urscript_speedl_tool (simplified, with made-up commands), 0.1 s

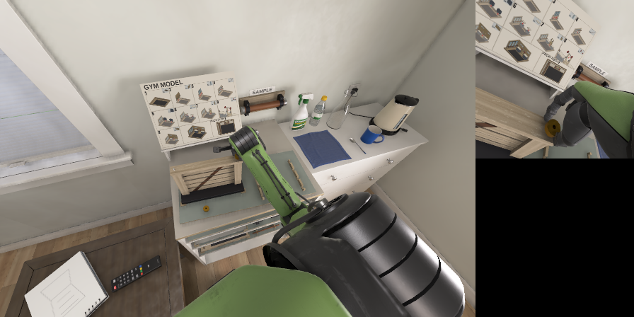R -1 560 455, 1 100 1, -5 -1 100, 4, tips 0 33 124, 30 58 125, 7 45 69, -10 42 61. Base. Head -33 52. Camera 791, 0 79 62, 100 0 0

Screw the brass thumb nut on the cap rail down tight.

speedl(in_tool([0.000, 0.000, 0.000, 0.00, 0.00, 0.00]), a=5)
rq_move(255)
set_thumb([0.010, -0.001, 0.000])
set_index([-0.005, 0.011, 0.003])
set_middle([0.000, 0.000, 0.000])
set_ring([0.000, 0.000, 0.000])
set_base([0.000, 0.000, 0.00])
set_head([0.00, 0.00])
